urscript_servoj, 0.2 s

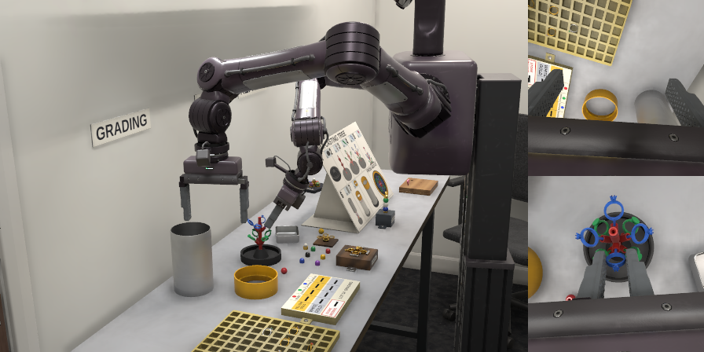R joints 95 12 -117 112 -68 -36 9, 454 -18 111, 53 1 -85, 0 -100 -1, 21. L joints 141 54 -147 95 -76 26 -150, 485 396 273, -1 0 -100, 100 0 -1, 110. Torso joints 822. Base. Camera 134 1566 696, 20 -94 -27, -98 -20 -2
servoj([1.6649, 0.2133, -2.0415, 1.9516, -1.1864, -0.6318, 0.1558]) # right
rq_move(207) # right
servoj([2.4600, 0.9378, -2.5649, 1.6534, -1.3208, 0.4570, -2.6198]) # left
rq_move(0) # left
set_torso([0.822])
set_base([0.000, 0.000, 0.0000])

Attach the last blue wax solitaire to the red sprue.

servoj([1.6641, 0.2100, -2.0422, 1.9495, -1.1895, -0.6321, 0.1575]) # right
rq_move(193) # right
set_base([0.000, 0.000, 0.0003])
